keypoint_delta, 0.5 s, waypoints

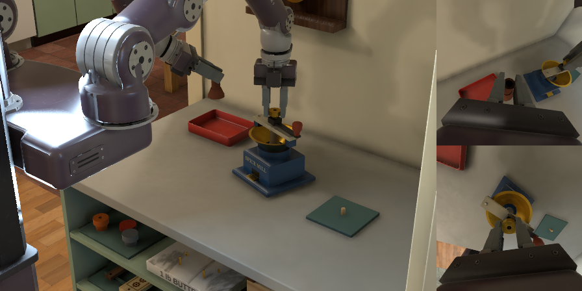R 123 714 1570, 1 100 0, 98 -1 -17, 28. L -14 690 1747, 83 54 11, 13 0 -99, 22. Base. Camera 896, -1 46 89, 100 2 0

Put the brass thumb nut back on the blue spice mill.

R499502500491500513508500487 L500500500497499521502499480 B500500500
